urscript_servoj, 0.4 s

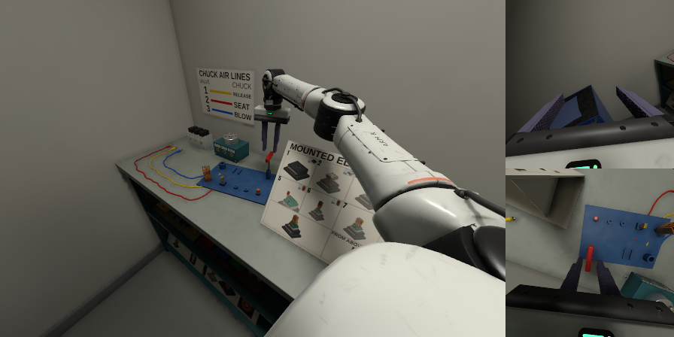R joints 103 43 -99 27 -85 98 -132, 563 -540 1047, 0 0 -100, 90 44 0, 35. L joints 9 74 60 129 -111 94 7, 399 490 1341, 94 21 -26, 11 -93 -34, 128. Torso joints 386. Base. Head -42 34. Camera 136 -59 1374, 62 -55 -56, -67 -74 0
servoj([1.7965, 0.7517, -1.7329, 0.4745, -1.4850, 1.7161, -2.3096]) # right
rq_move(186) # right
servoj([0.1486, 1.2832, 1.0409, 2.2536, -1.9289, 1.6368, 0.1207]) # left
rq_move(0) # left
set_torso([0.386])
set_base([0.000, 0.000, 0.0000])
set_head([-0.7316, 0.5925])

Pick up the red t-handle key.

servoj([1.7536, 0.7918, -1.7263, 0.5463, -1.4787, 1.6690, -2.2768]) # right
set_base([0.000, 0.000, -0.0005])
set_head([-0.7299, 0.5928])
